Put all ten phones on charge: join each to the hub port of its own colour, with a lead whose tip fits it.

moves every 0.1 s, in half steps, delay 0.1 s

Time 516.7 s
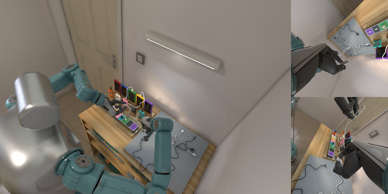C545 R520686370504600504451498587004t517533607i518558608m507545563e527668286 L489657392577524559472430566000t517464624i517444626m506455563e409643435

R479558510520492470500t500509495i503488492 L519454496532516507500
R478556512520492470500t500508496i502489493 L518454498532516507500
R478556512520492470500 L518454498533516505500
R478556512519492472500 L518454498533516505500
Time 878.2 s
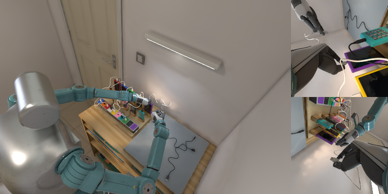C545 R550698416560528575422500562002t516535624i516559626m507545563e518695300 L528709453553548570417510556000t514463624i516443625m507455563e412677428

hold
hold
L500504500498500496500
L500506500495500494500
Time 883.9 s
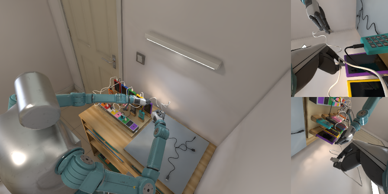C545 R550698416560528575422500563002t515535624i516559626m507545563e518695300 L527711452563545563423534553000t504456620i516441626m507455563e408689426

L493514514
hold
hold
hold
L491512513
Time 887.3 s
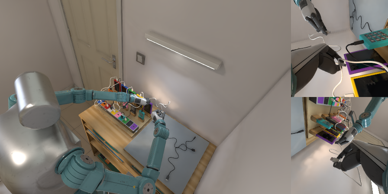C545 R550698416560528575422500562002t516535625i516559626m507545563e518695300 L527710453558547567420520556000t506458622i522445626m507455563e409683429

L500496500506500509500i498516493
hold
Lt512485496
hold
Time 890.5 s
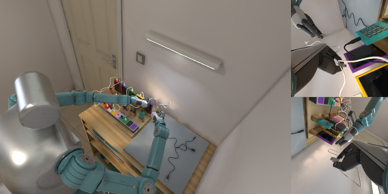C545 R550698416560528575422500562002t516535625i516559626m507545563e518695300 L528709452557535575419507558000t506462623i519446626m507455563e410685426

hold
L500496500t511481494i501519491
L500492500t511483495i501517493
L500486500t511485496i500515494
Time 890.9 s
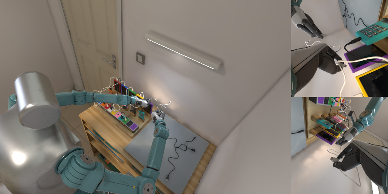C545 R550698416560528575422500562002t516535625i516559626m507545563e518695300 L528708452557535575419507558000t505461623i520446626m507455563e410685426

L500484500t511487496i499513494
L500488500t511488497i499513495
Lt510488497i500513495
Lt510488497i500512495
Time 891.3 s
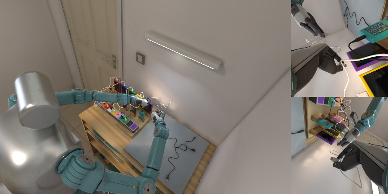C545 R550698416560528575422500562002t516535625i516559626m507545563e518695300 L528706452557535575419507558000t507462624i518444626m507455563e410684427

Lt508488497
hold
hold
R499492497499500502500 L497492498499500502500t506487497i501512496
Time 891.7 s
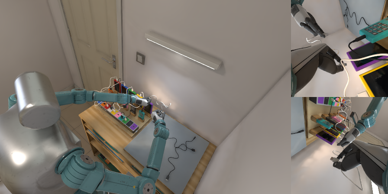C545 R550698416560528575422500562002t516535625i516559626m507545563e518695300 L528706452557535575419507558000t508464624i517444626m507455563e410684427

R498480492496500502500 L490480493498502503500
R498462484491500506500 L479464488496502507500
R496448478489500509500 L471448483493504510500
R496430471485500512500 L461432476491504513500t505488496i502513495
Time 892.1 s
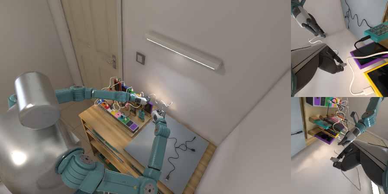C545 R549693414559533574422500563002t516535625i516559626m507545563e520692299 L525701450556538573419506559000t508464624i516444626m507455563e408681431

R495420465481500514500t501525490 L454420471489506517500
R493418457480500515500 L449418465486506517500e469426542
R492426451482500516500 L445420460487504515500
R490438443483500515500 L442428451488502514500
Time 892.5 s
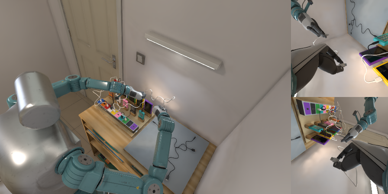C545 R548677405555548568422500563002t516535625i516559626m507545563e525682297 L515685443554550567421502562000t507464624i516445626m507455563e402668440

R486448435485500512500 L442436443489502512500t504487497
R483462426489500509500 L439446437488502511500
R482472420489500509500 L437452433489500509500
R481478417489500509500 L435456432489500509500
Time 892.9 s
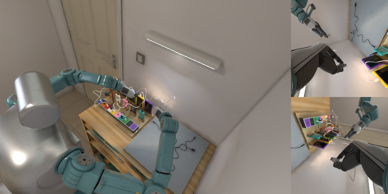C545 R544667390551559563422500563002t515535625i516559626m507545563e526673290 L502672431551560562422500563000t506464624i516445625m507455563e396659445

R483480418490500508500 L438458431490500508500e488464507
R485482429493500507500 L446464441491500506500
R488486443494500505500 L458472452493500507500
R491490460495498504500 L472480466494500505500
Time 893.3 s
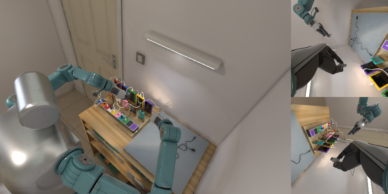C545 R541663374547566559422500563002t515535625i516559626m507545563e524665275 L489665417548566558422500563000t505464624i516445625m507455563e393652447

R494494477496498502500 L483486479
R498498489 L490494490
L497498498
hold
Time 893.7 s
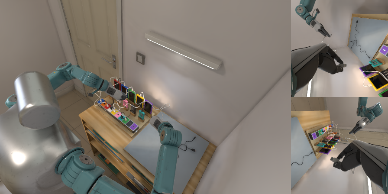C545 R540662369546568557422500562002t515535625i516559626m507545563e521660269 L485662413546568557422500563000t505464624i516445625m507455563e393650446

hold
hold
hold
R501500498
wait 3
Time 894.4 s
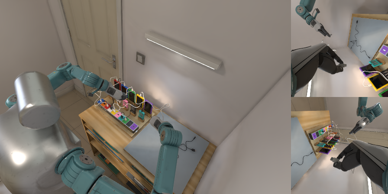C545 R540662369546568557422500562002t515535625i516559626m507545563e521660269 L485662413546568557422500563000t505464624i516445625m507455563e394650446

R497502498499500502500 L503502492499500502500
R489502495496498502500 L506506485
R480502491493494503500 L509512472496498502500
R472502488492490502500 L511520462496498502500
R464502485487488501500 L515528450496500502500
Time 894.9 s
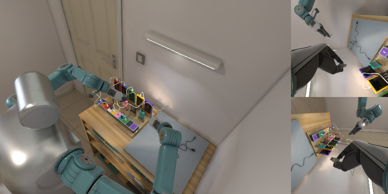C545 R537663368544570556421501561002t515535625i516559626m507545563e521660268 L486664410545569556422500563000t505464624i516445625m507455563e396650445

R458500484483484503500t503525490 L518536442496502502500
R453498487481480507500 L522548440499504502500
R453494490480478508500 L524562439501506498500
R456486494480476508500 L524572444503506495500
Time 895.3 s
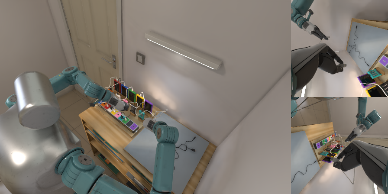C545 R528663365536577553414505551002t516535625i516559626m507545563e523661272 L490671398545571554423500563000t505464624i516445625m507455563e404653440

R460480499480474508500 L524578451506508492500
R463474504480472508500 L524584461510510490500
R467472509480470508500 L521590469513512487500
R468470512480470508500 L522594471515512486500e505558482
